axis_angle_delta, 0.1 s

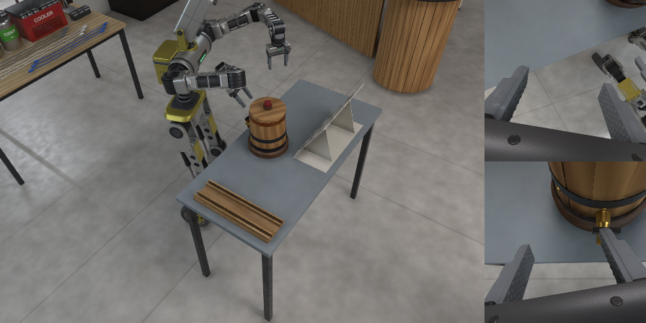R 324 16 185, 63 -13 -77, -19 -98 1, 70. L 460 141 341, 0 0 -100, -83 -56 0, 75. Base. Camera 853 -1574 1499, -24 64 -73, 96 29 -6

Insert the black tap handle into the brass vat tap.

right position: 0.8 1.6 0.0; rotation: 0.04 -0.08 1.00 5.5
left position: 0.0 0.0 0.0
base: 0.0 0.0 0.0
